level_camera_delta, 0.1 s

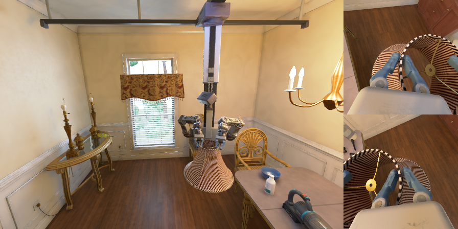R 200 494 995, -6 64 -77, -100 -2 7, 8. L 340 493 957, -35 63 -69, -89 2 46, 4. Base. Camera 1006, 0 24 97, 100 2 0

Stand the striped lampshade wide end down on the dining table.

R498498500499501499498 L500499500500499500497 B479554555
